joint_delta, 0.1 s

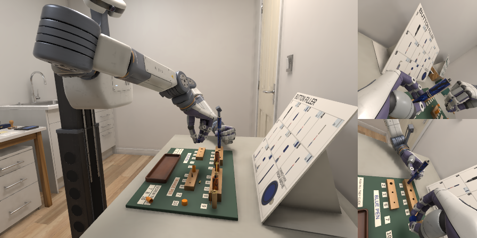R joints 92 53 -109 122 61 -41 33, 475 -116 913, 0 0 -100, 67 74 1, 7, tips 15 34 124, 24 58 125, 7 54 125, -10 43 56, -22 42 51. L joints 68 35 -114 71 36 50 124, 546 36 887, -39 -92 0, -92 39 0, 8, tips 16 -35 125, 24 -59 125, 7 -59 125, -10 -43 56, -22 -41 51. Torso joints 695. Base. Camera 570 -825 1121, -22 96 -18, 97 22 -3

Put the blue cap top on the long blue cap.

R553448535473610462456493t501509498i499493498m500498499r500500500l500500500 L500500500499500501500492t503477491i498513495m499510495r500501500l501501501 B500500500
